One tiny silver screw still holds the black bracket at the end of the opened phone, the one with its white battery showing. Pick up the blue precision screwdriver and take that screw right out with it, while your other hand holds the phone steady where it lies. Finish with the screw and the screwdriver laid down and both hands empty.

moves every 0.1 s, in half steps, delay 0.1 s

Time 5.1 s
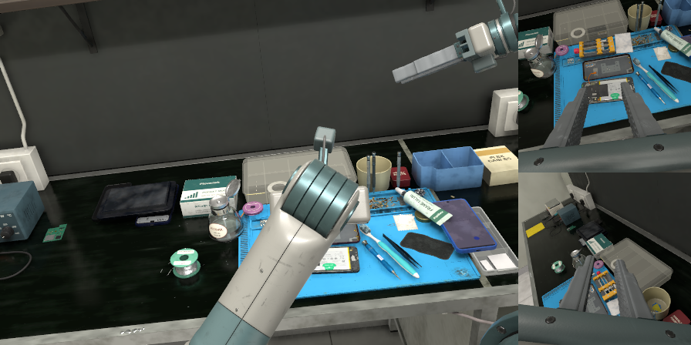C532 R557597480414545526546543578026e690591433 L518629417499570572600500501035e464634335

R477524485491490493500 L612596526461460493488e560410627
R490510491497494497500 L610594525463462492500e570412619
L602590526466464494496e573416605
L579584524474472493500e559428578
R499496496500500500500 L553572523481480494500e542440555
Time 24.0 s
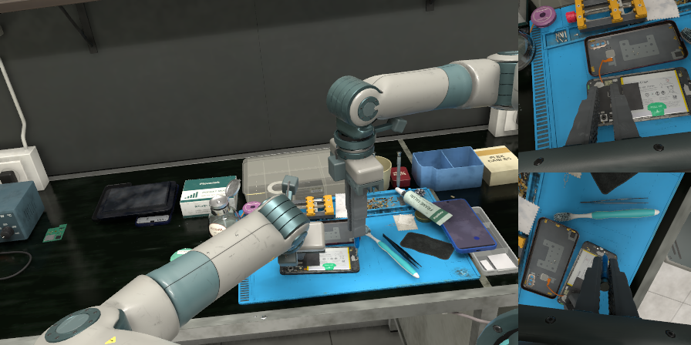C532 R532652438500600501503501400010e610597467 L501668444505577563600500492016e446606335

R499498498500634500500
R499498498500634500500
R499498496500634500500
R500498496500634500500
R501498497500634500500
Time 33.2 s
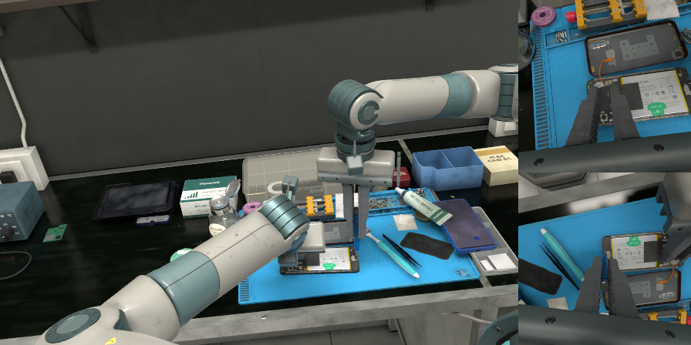C532 R532654438499600500401499511010e611600467 L501668444505577563600500492016e446606335

R499502498500364500500
R499502496500364500500
R499502496500366500500
R499502496500364500500e497484503
R499502496500364500500
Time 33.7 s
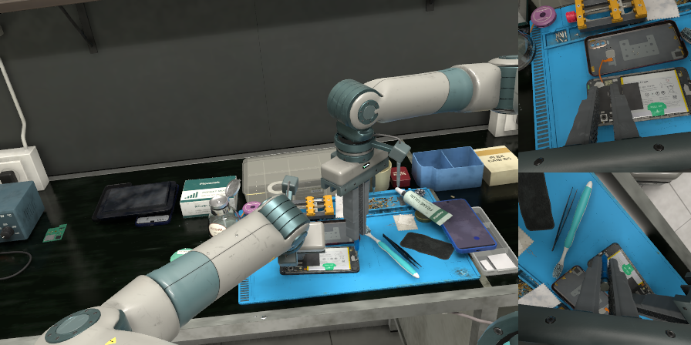C532 R532654438499600500438499421010e611597467 L501668444505577563600500492016e446606335

R499502496500364500500
R499502496500364500500
R499502496500364500500
R500502496500364500500
R500502496500364500500
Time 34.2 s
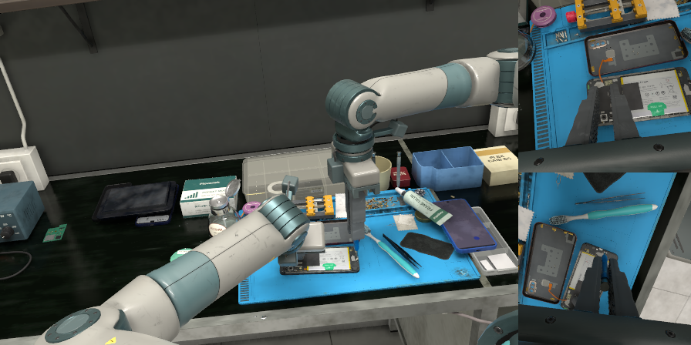C532 R531654437500600499535499406010e610594468 L501668444505577563600500492016e446606335

R500502496500364500500e497484503
R500502496500364500500
R501502497500366500500
R501502497500366500500
R501502497498364501500
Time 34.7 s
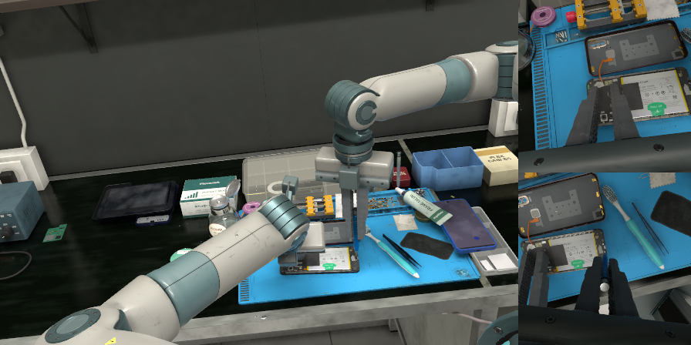C532 R531654437500600500598500481010e610591468 L501668444505577563600500492016e446606335

R501502497500364500500
R501502497500364500500
R501502497500364500500
R501502497500364500500
R502502499500364500500e501488502
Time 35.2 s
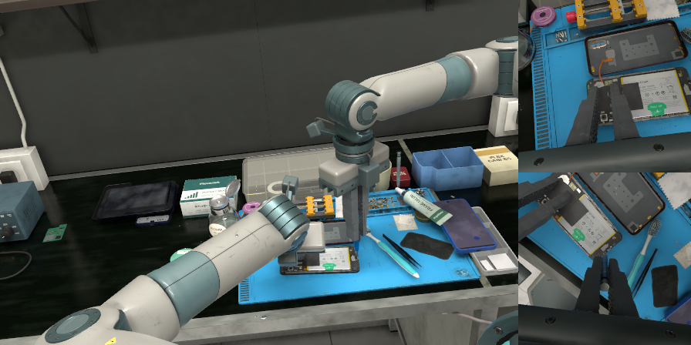C532 R532654437501600500567499574010e610590469 L501668444505577563600500492016e446606335

R502502499500364500500
R502502499500372500500
R501498497500410500500
R501494497500460500500
R500492496499528498500
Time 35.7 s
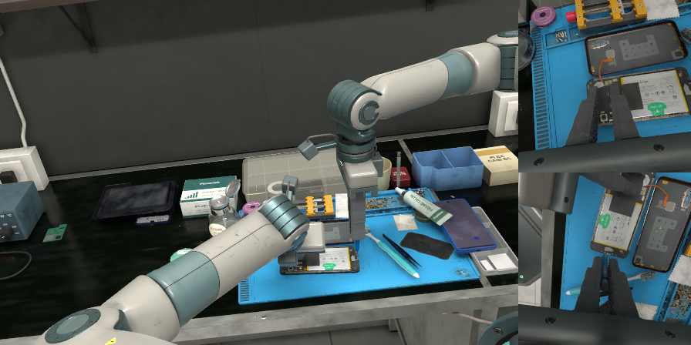C532 R532654437500600501487499599010e610587469 L501668444505577563600500492016e446606335

R499492496499584498500
R499494496500618500500
R499496496502630499500e496506500
R499496498502634499500
R499496498502634499500
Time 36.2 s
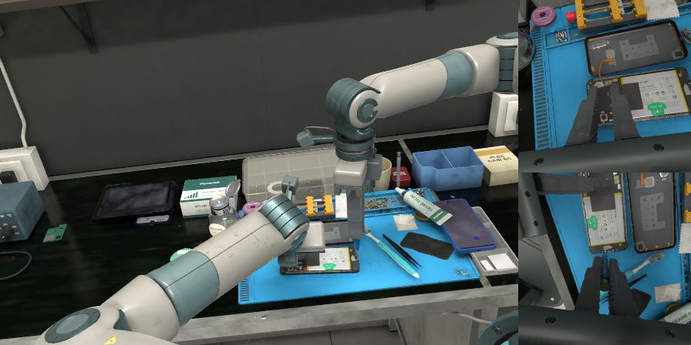C532 R532653437501600500553500585010e610589469 L501668444505577563600500492016e446606335

R499498498500634500500
R499498498501634502500
R499496498500634500500e497504499
R499496498502634499500
R499496498502634499500
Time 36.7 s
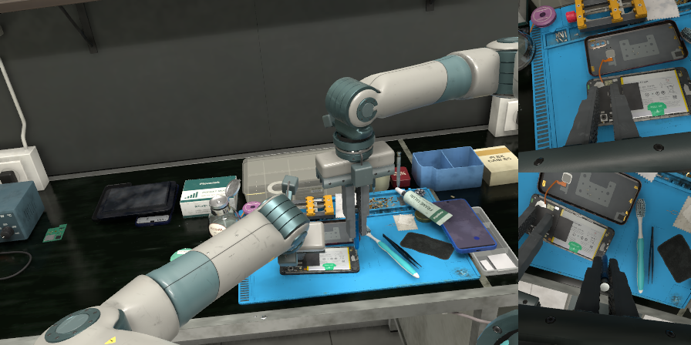C532 R532653437500600499600500500010e610590469 L501668444505577563600500492016e446606335

R499498498502634499500
R499496498500634500500
R499496498500634500500
R499498498500634500500
R499498498500634500500
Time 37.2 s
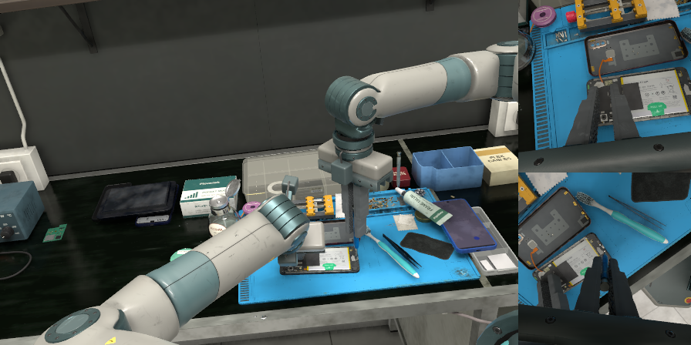C532 R531653437500600499552499415010e610593468 L501668444505577563600500492016e446606335

R499498498500634500500e499508498
R501498497500634500500
R501498497500634500500
R501498497500634500500
R499498498500634500500
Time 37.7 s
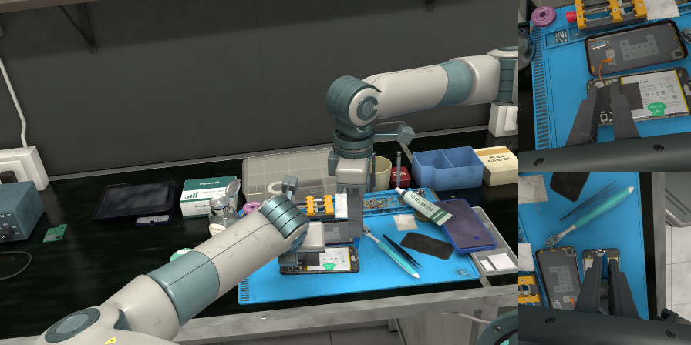C532 R532653438500600499454499411010e610595468 L501668444505577563600500492016e446606335

R499498498500634500500
R502498499502634499500e495510498
R501498497502634499500
R501498497500634500500
R501498497500634500500
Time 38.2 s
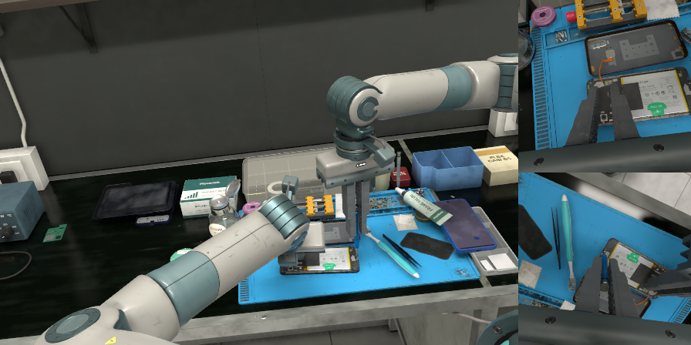C532 R532653438500600500400500492010e610598467 L501668444505577563600500492016e446606335

R501498497500634500500
R500498496500628500500
R500498496500590500500e499508498
hold
hold
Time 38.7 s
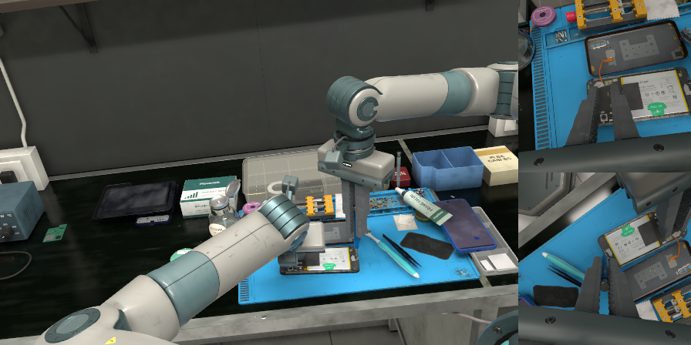C532 R532653438500600500430500572010e610601466 L501668444505577563600500492016e446606335

hold
hold
R499502498502500499500
R500506500
R499510498
R499508498500494500500
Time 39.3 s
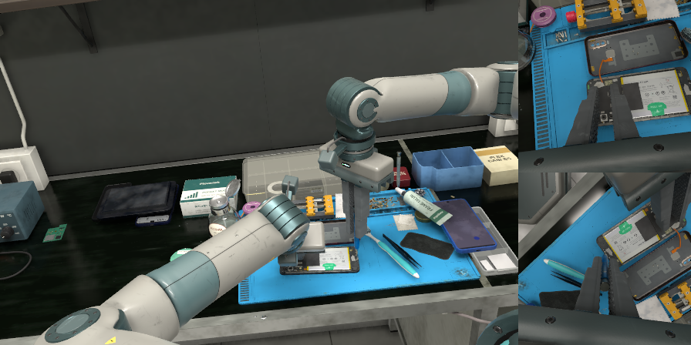C532 R532653438500600501432500574010e610601466 L501668444505577563600500492016e446606335

R499504498500456500500
R499502498500412500500
R497502499500380500500
R497502499500368500500
R499502498500366500500e500480504
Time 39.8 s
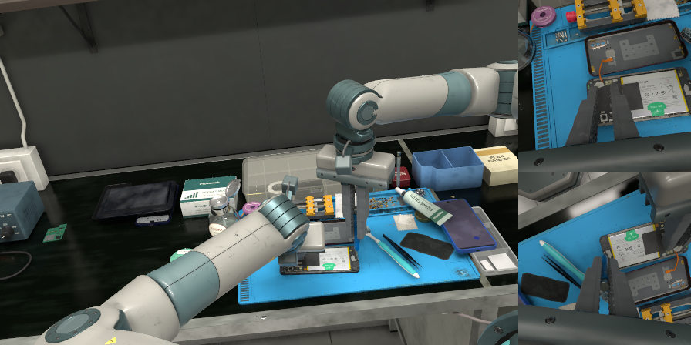C532 R532654438500600501405500531010e610600467 L501668444505577563600500492016e446606335

R499502498500366500500
R499502498500364500500
R499502496500364500500
R499502496500364500500
R499502496500364500500
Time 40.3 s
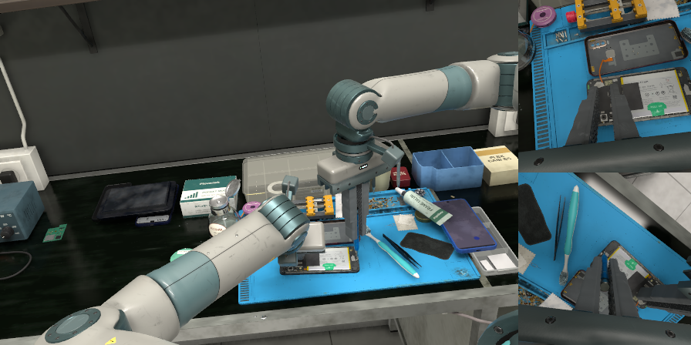C532 R531654438500600500424500435010e610596468 L501668444505577563600500492016e446606335

R499502496500364500500
R499502496500364500500
R500502496498364501500e501484504
R500502496498364501500
R500502496498366501500
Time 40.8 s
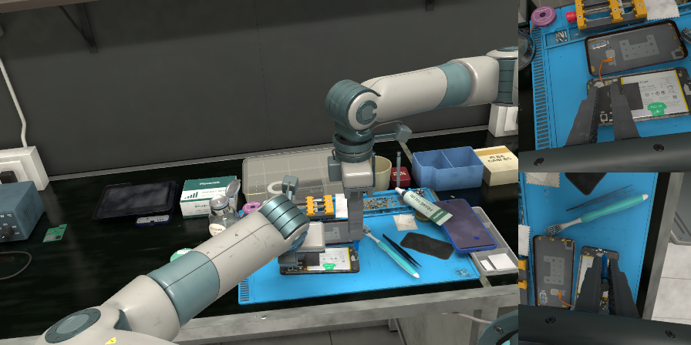C532 R531654437500600500516500401010e610593468 L501668444505577563600500492016e446606335

R500502496500366500500
R501502497500364500500
R503502497500364500500
R503502497500364500500
R503502497500364500500
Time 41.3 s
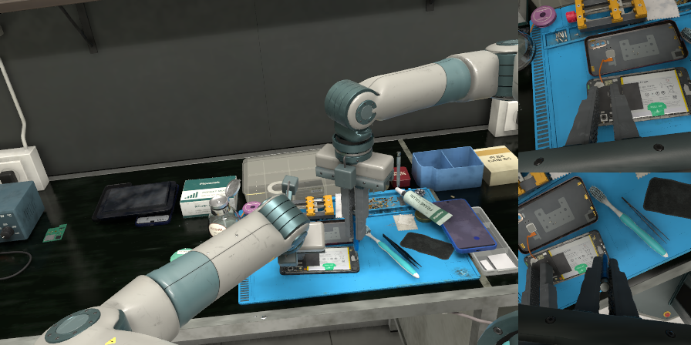C532 R531654437500600499593499462010e610591469 L501668444505577563600500492016e446606335

R502502499500364500500e499486503
R502502499500364500500
R502502499500366500500
R502502499500366500500
R502502499500364500500
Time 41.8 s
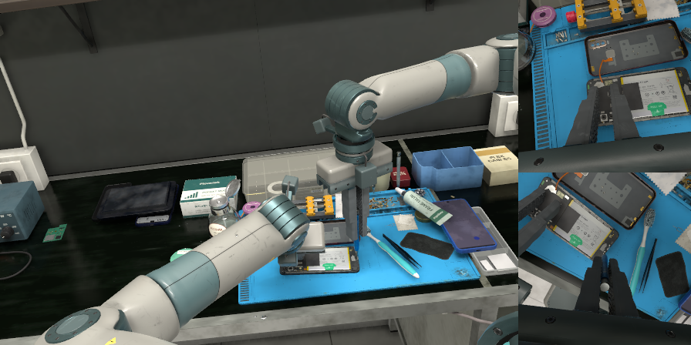C532 R532654437501600500581500559010e610588469 L501668444505577563600500492016e446607335

R500502500500364500500
R500502500500364500500
R500502500500372500500e498490501
R500498500500410500500
R501494497500460500500
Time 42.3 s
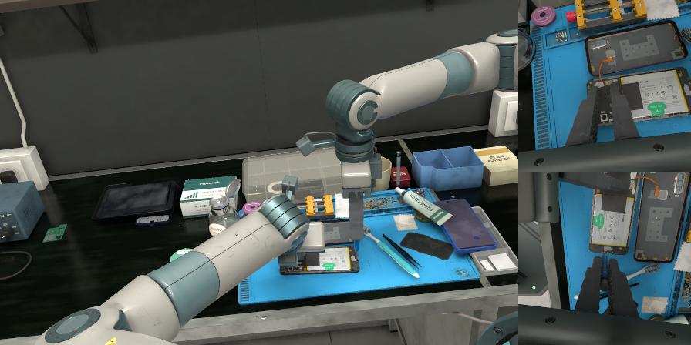C532 R532654438500600500495500600010e610586469 L501668444505577563600500492016e446606335

R501492497500526500500
R500492496500580500500
R500494496500612500500
R499496496500622500500
R499496496502626499500e498504501
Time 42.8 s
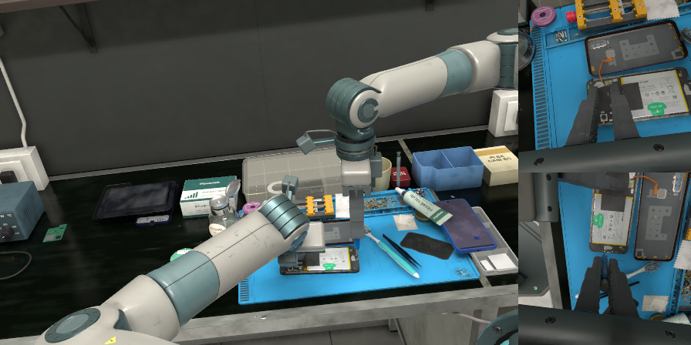C532 R532653437500600500532500595010e610587469 L501668444505577563600500492016e446606335

R499498496502626499500
R499496496502626499500
R499496496500626500500
R499496498500628500500
R499498498500628500500
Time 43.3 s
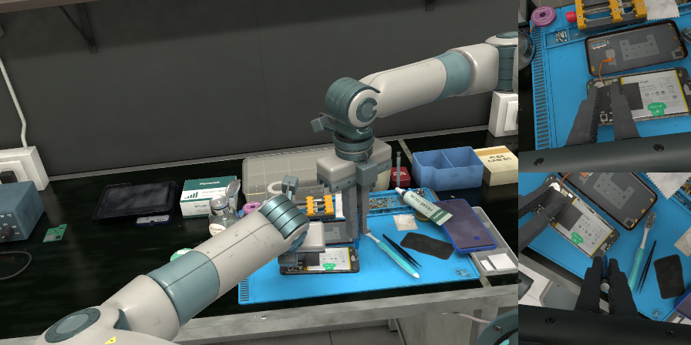C532 R532653437500600500596500529010e610589469 L501668444505577563600500492016e446606335

R499496498500626500500e497506499
R499496498500626500500
R499496498500626500500
R499498498500628500500
R499498498500628500500
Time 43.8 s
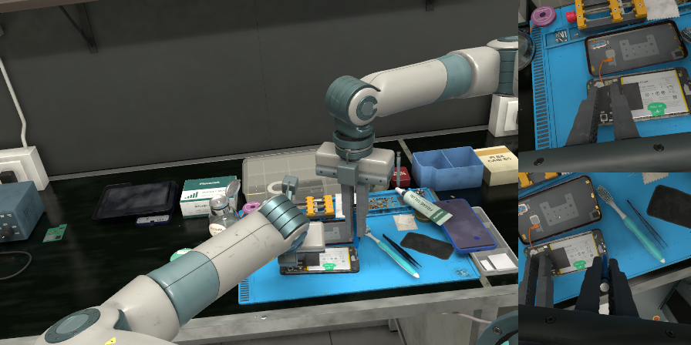C532 R531653437500600499578500437010e610591469 L501668444505577563600500492016e446606335

R499498498502628499500e497506499
R499498498502626499500
R499498498500626500500
R499498498500626500500
R499498498500628500500
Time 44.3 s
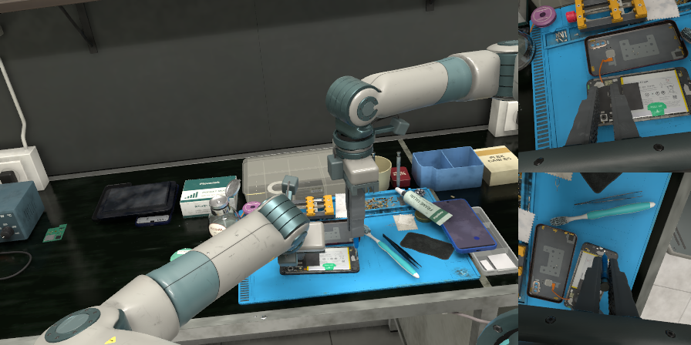C532 R531653437499600500493500400010e610593468 L501668444505577563600500492016e446606335

R499498498500628500500
R502498499500626500500e499510498
R502498499500626500500
R502498499500626500500
R501498497500628500500
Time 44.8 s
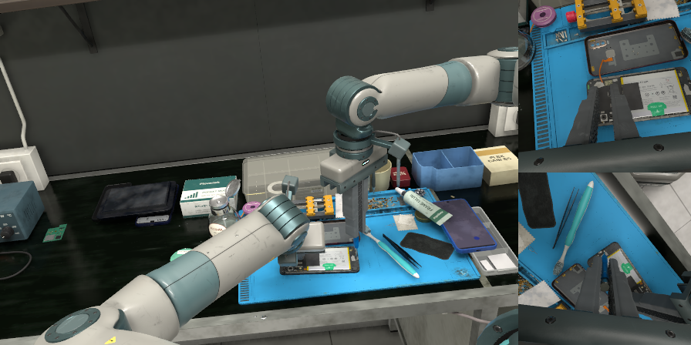C532 R531653438499600500414500449010e610595468 L501668444505577563600500492016e446606335

R501498497500620500500
R501498497500584500500
hold
R499498498502514499500
hold
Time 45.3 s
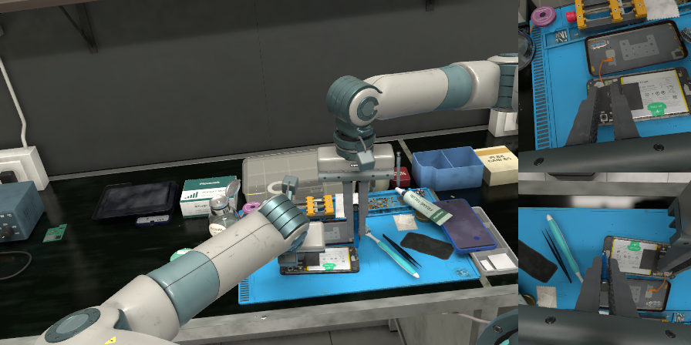C532 R532653438500600500401500513010e610597467 L501668444505577563600500492016e446606335

hold
R499498498500500500500
hold
R500502496
R500506496e498498501
R500508496
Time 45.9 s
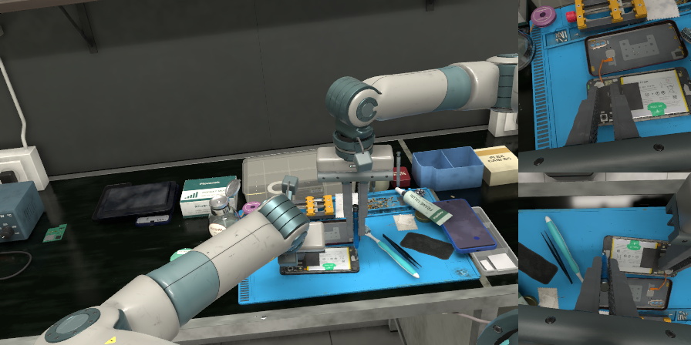C532 R532654438500600501401500513010e610597467 L501668444505577563600500492016e446606335

R499506498498494501500
R499502498498458501500
R499500498500418500500
R499500496500388500500
R499500496500378500500
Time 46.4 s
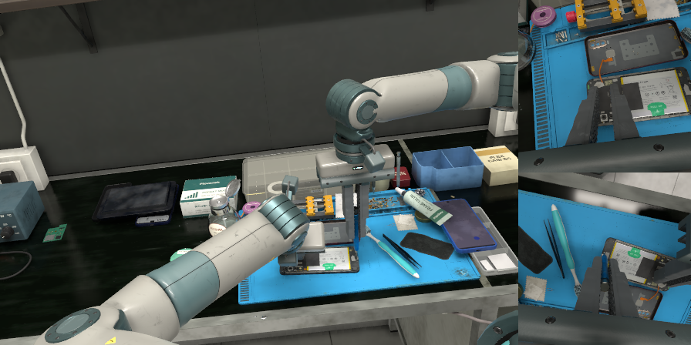C532 R531654438500600500403500474010e610596468 L501668444505577563600500492016e446606335

R499500496500374500500
R500500496500374500500e499486503
R500500496500374500500
R500500496500374500500
R501500497500374500500
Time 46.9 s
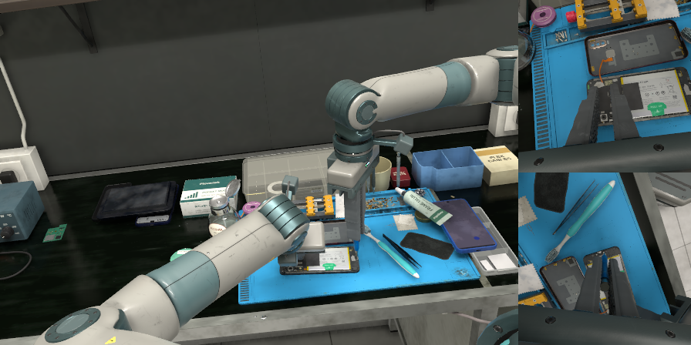C532 R531654437500600500465500406010e610594468 L501668444505577563600500492016e446606335

R501500497500374500500
R501500497500376500500
R501500497500376500500
R501500497500374500500e499486503
R501502497500374500500
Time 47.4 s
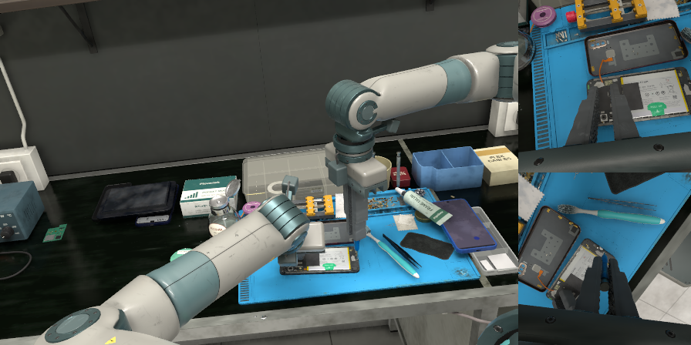C532 R532654437500600500557500418010e610592468 L501668444505577563600500492016e446606335

R501500497500374500500
R501500497500374500500
R501502497498374501500
R501502497498374501500
R501502497500374500500
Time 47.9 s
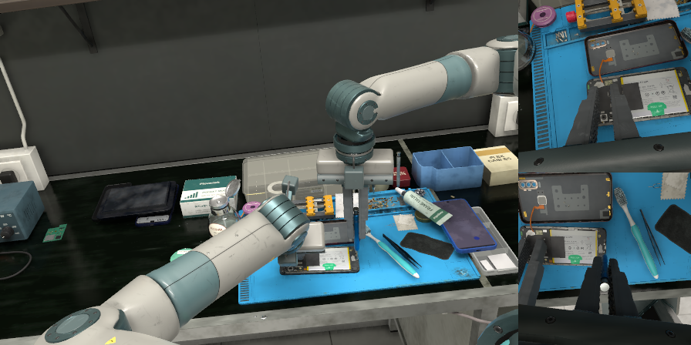C532 R532654437500600500600500499010e610589469 L501668444505577563600500492016e446606335

R501502497500374500500e499488503
R501500497500374500500
R500500500500376500500
R500502500500376500500
R500500500500374500500
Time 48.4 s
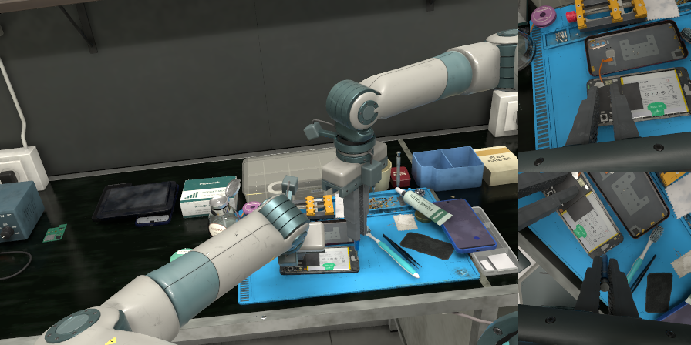C532 R532654437500600500559500581010e610587469 L501668444505577563600500492016e446606335

R500500500500374500500
R499500498500382500500
R499496498500416500500
R499490498
R499484498
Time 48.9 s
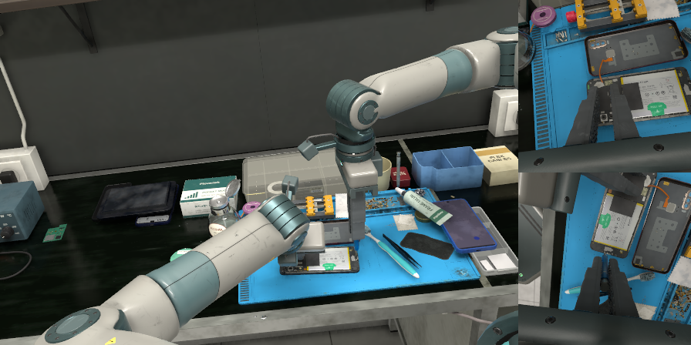C532 R532654438500600500488500599010e610586469 L501668444505577563600500492016e446606335

R501480497e501486502
hold
hold
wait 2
R499494498 L501496497
R501490497496504501500 L500488496
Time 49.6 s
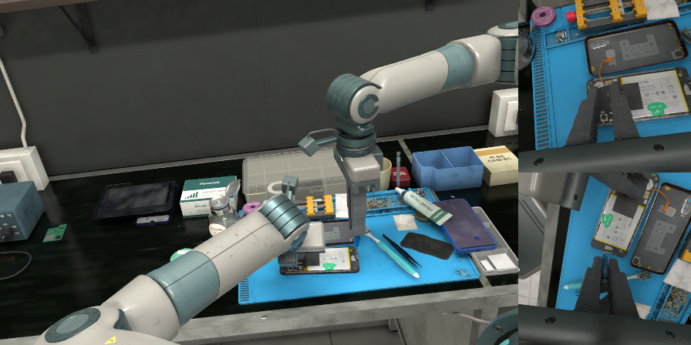C532 R532652438500600500487500599010e610584470 L501668444505577563600500492016e446606335

R508486499487514505500 L505474490502502499500e490482497
R515484499475526507500 L511460483506508498500
R523486500463540510500 L533462475512518493500
R528490500456548512500 L556470468524530489500
R533498498450554514500 L579484460533542486500
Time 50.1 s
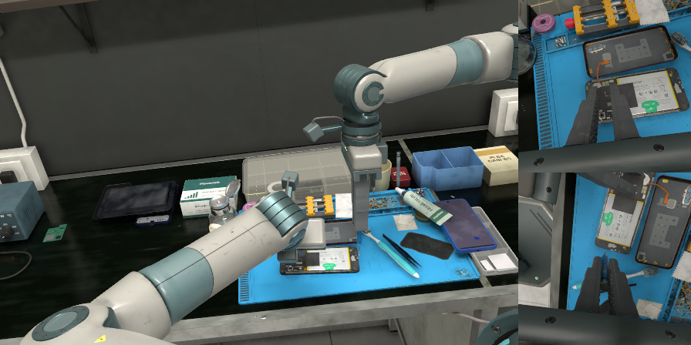C532 R535649438494599484504516599010e623585469 L504663441511574566599499486016e443605330

R535504497448556515500 L596494454541550483500e482556428
R537510495448558515500 L604498448544554479500e487554432
R537516495448558515500 L606500446545556479500e491544441
R535520491451554516500 L600500448542554480500e500538460
R533522492456550514500 L589502452539548483500e501520480
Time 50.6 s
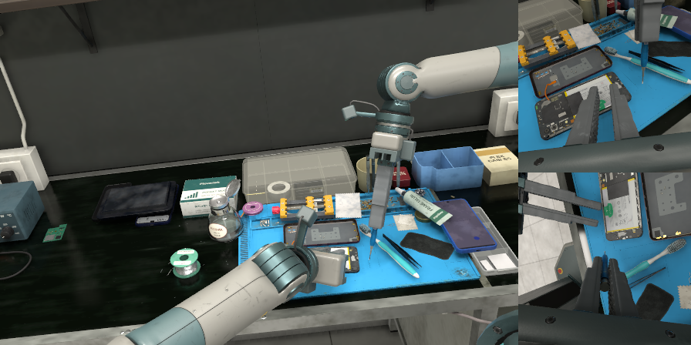C532 R542651437470584455539554575010e650587462 L525662431546549574586496449016e440617316

R526516495467538510500 L563500464529534487500
R518510496479524506500 L540498475518522491500
L520496486509512495500
R503500497496504501500
L503500497
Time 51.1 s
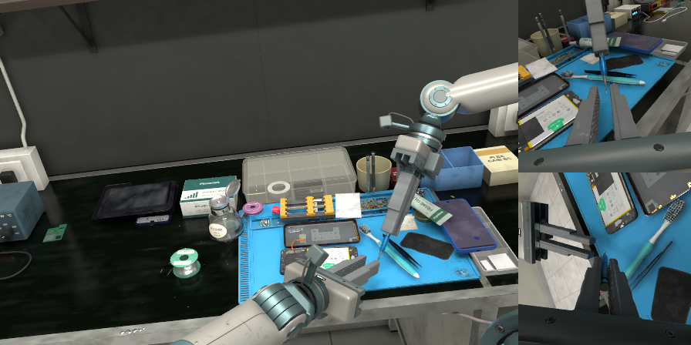C532 R547654437454572448549569553010e660587457 L536662425565533569573500432016e440617316

R501498497
hold
hold
hold
L503500503
L509502507500500500497
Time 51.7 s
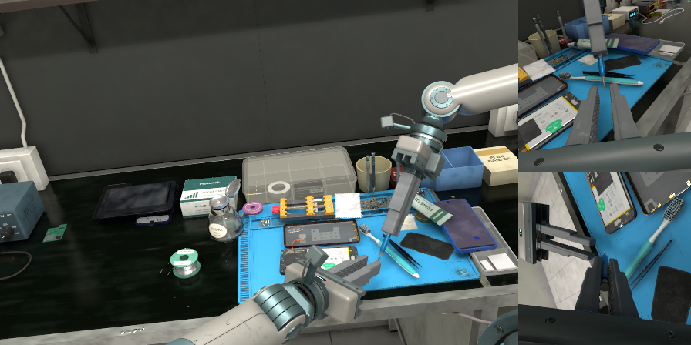C532 R547655437454572448549570552010e660587457 L537662425565533569573500431016e440617316

L516506515
L520508518500498500500
L517506517
L511504511
hold
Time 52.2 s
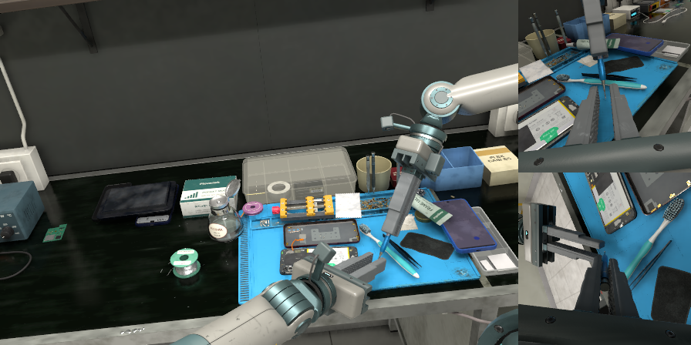C532 R547655437454572448549570552010e660587457 L540664429564533569573500432013e443620320

hold
hold
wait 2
L501498497500500500487
hold
hold
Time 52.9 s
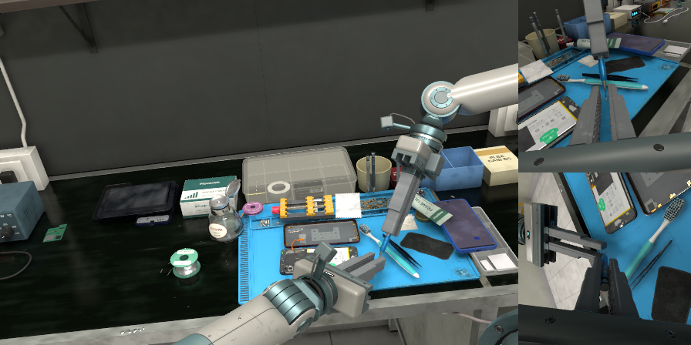C532 R547655437454572448549570552010e660587457 L540664429564533569573500432001e444620320

hold
L500498496
L498500494
L497504491
L491512488
L487518483
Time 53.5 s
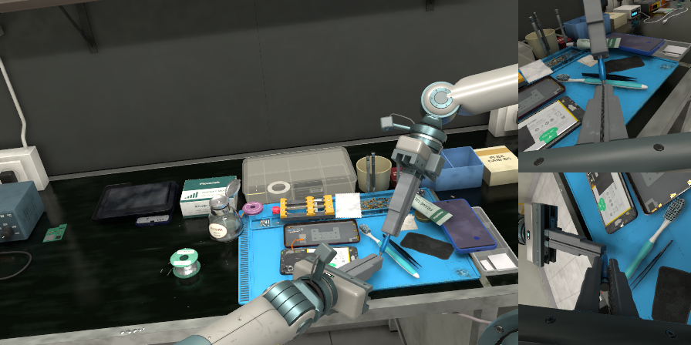C532 R547655437454572448549570552010e660587457 L540665429564533569573500432001e443621319

L487518481
L487516483
L491512488
L495506493
hold
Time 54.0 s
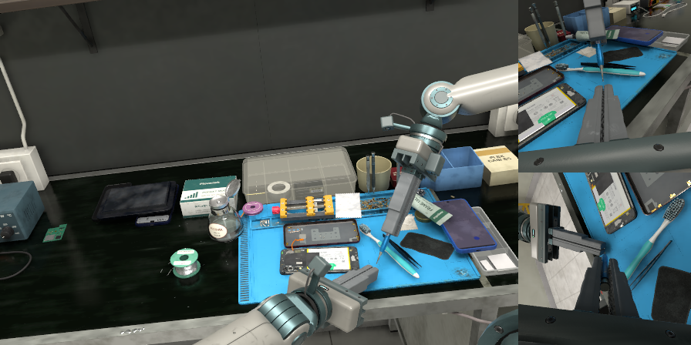C532 R547655437454572448549570552010e660587457 L537669426564533569573500432001e442621316

hold
hold
L501498497500500500521
hold
hold
hold
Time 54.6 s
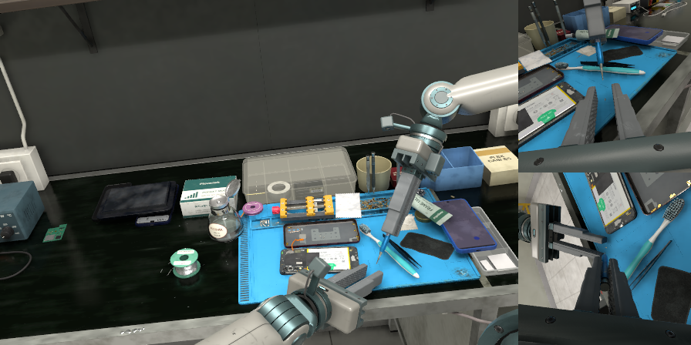C532 R547655437454572448549570552010e660587457 L537669426564533569573499432022e442621316

L502496499
L503492501
L510480509
L520464520
L530452529
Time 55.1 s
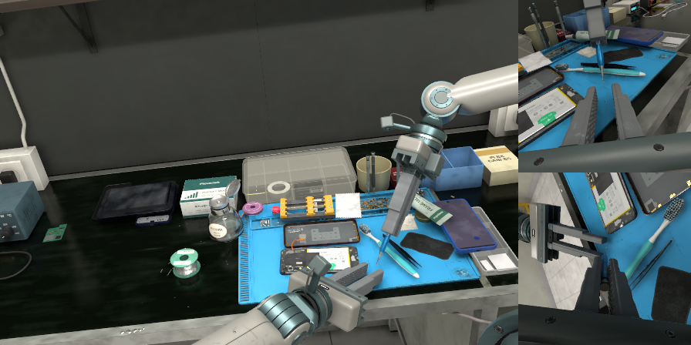C532 R547655437454572448549570552010e660587457 L538667427564533569573499432022e443621318

L534448534
L530454529
L522466519
L512480508
hold
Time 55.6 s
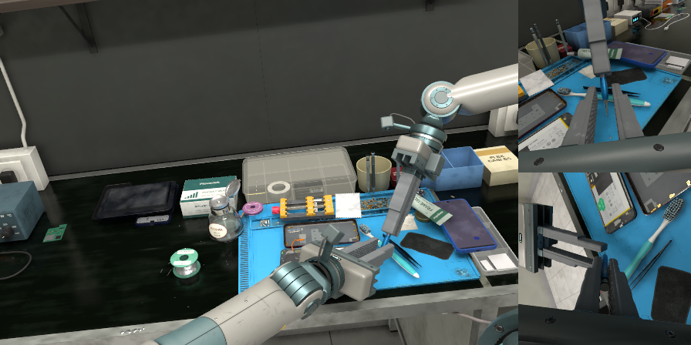C532 R547655437454572448549570552010e660587457 L544658434564533569573499432022e446619325

hold
hold
L499498498500500500478
hold
hold
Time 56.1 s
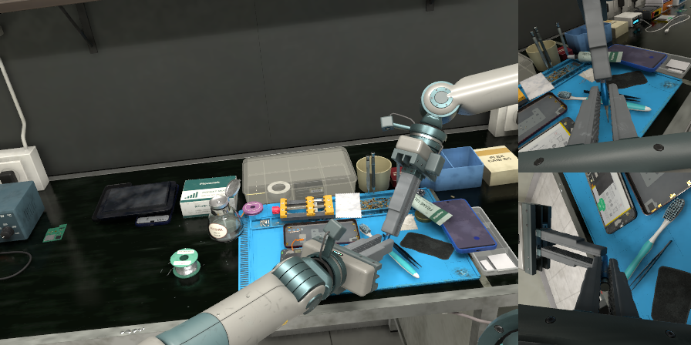C532 R547655437454572448549570552010e660587457 L544657434564533569573499432009e446619325

hold
L501498497
hold
hold
R499498498500500500514
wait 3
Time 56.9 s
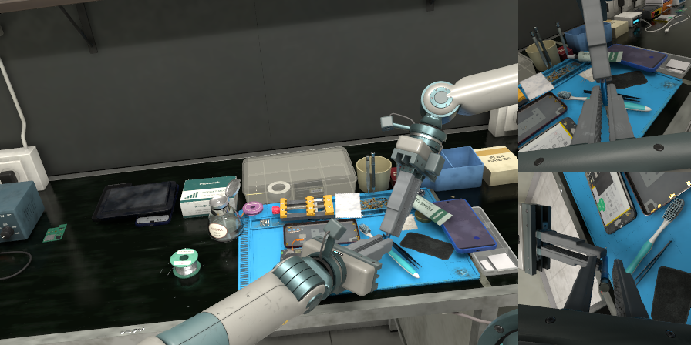C532 R547655437454572448549570552024e660587457 L545657434564533569573499432009e446619325

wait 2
R504494499
R508488504
R516472515
R530452529
R545436547506504498500 L499496498
R559428566515508499500 L499490498500498500500
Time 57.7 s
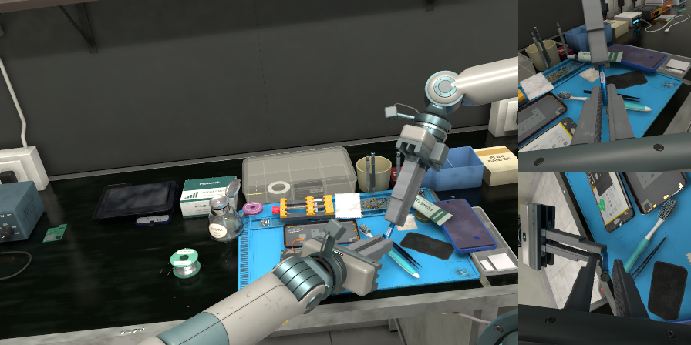C532 R552648442454572449550569553024e664583455 L545657434564533569573499432009e446619325

R570426585529516498500 L501488497494490500500
R581430602544524497500 L504488499484478502500
R586434609554530495500 L502494499472464506500
R586438609557532494500 L501502502464452507500
R573450592549528494500 L496510501460444508500
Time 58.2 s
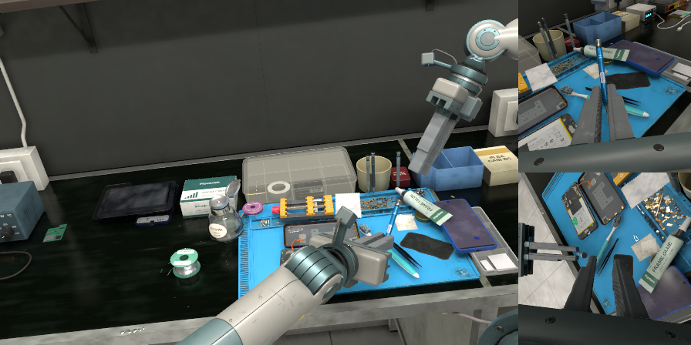C532 R569633464450585483562549562024e682571444 L545656434550545574584493447009e452631323

R550464567535520497500e541482461 L496514501458442507500e580548555
R527478539521512499500 L496514500458440507500e580524577
L497514497457440510500e583506591
L499514492457442510500
L503510490457442510500e593482600
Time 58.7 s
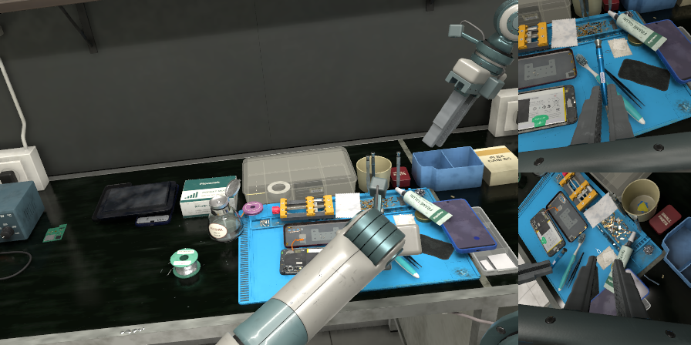C532 R576628473450587502568538562024e687569438 L544660434512573567599488496009e470637338

L504512488456442508500e578450605
L506512487457444510500e563418611
L504516488460450508500e546410596
L502524489470462507500e537426571
L499532492480474503500e522452541
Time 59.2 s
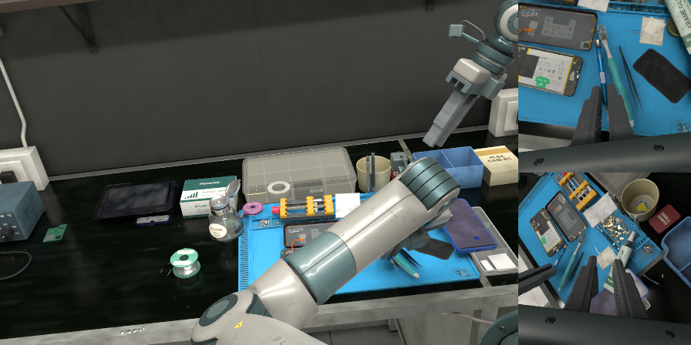C532 R576628473450587502568538562024e687569438 L545664433487588545594497533009e484623358

L499534492e510474520
L500528496e499484509
L500518496e496484506
L499508498500500500500e496484506
hold
